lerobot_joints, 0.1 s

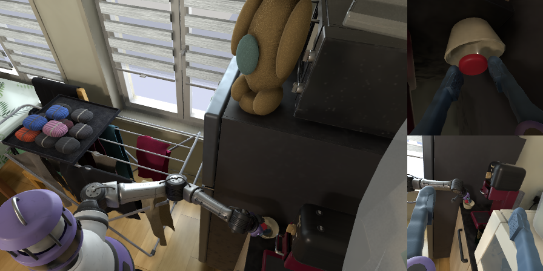R joints 64 63 5 115 -70 73 7, 381 -296 1485, 62 78 -8, 78 -62 -2, 100. L joints 81 12 -68 61 35 -82 60, 743 142 1122, 65 19 -74, -28 96 0, 35. Torso joints 313. Camera 411 -286 2152, 9 69 -72, 100 -9 3
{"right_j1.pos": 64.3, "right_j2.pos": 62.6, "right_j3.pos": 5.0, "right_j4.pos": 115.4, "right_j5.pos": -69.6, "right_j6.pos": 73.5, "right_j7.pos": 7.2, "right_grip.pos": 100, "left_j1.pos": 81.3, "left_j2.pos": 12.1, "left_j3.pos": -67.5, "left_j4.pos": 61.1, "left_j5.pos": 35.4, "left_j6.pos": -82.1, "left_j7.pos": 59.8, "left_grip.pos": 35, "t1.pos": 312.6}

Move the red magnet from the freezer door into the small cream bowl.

{"right_j1.pos": 64.3, "right_j2.pos": 62.6, "right_j3.pos": 5.0, "right_j4.pos": 115.4, "right_j5.pos": -69.6, "right_j6.pos": 73.5, "right_j7.pos": 7.1, "right_grip.pos": 100, "left_j1.pos": 80.6, "left_j2.pos": 9.9, "left_j3.pos": -67.6, "left_j4.pos": 53.4, "left_j5.pos": 34.7, "left_j6.pos": -76.5, "left_j7.pos": 57.1, "left_grip.pos": 31, "t1.pos": 312.6}
